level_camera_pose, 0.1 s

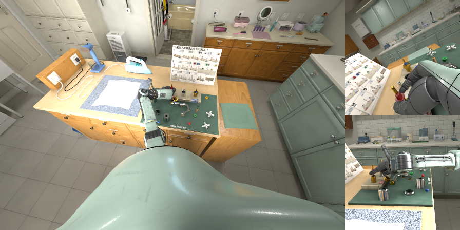R -7 661 701, 33 44 84, 93 2 -38, 11, tips 20 35 149, 21 75 150, 8 54 76, -14 52 68. Camera 762, 0 83 56, 100 0 0
R498665425533544584593502462011t500500500i500500500m500500500r500500500

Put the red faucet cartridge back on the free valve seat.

R498666425534544583592503461000t501512496i502487497
